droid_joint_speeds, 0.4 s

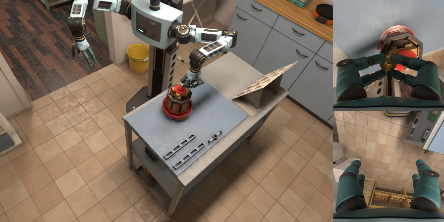R joints 115 23 -102 66 -68 97 132, 554 -133 341, 0 0 -100, 0 100 0, 112, tips 19 -66 131, 19 66 131, -19 66 131, -19 -66 131. L joints 67 114 -57 127 -76 94 -24, 296 445 267, 0 1 -100, 76 -64 -1, 6, tips 19 10 108, 19 -12 108, -19 -12 109, -19 11 108. Torso joints 723. Base. Camera 1223 767 1285, -54 -27 -80, -54 83 9

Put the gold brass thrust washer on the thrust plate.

[0.00, 0.00, 0.00, 0.01, 0.00, 0.00, 0.01, 0.00, 0.000, 0.000, 0.000, 0.000, 0.000, 0.000, 0.000, 0.000, 0.000, 0.000, 0.000, 0.000, -0.11, -0.19, 0.04, 0.16, -0.07, -0.10, 0.29, 1.00, 0.000, 0.000, 0.000, 0.000, 0.000, 0.000, 0.000, 0.000, 0.000, 0.000, 0.000, 0.000, 0.000, 0.000, 0.000, 0.000]
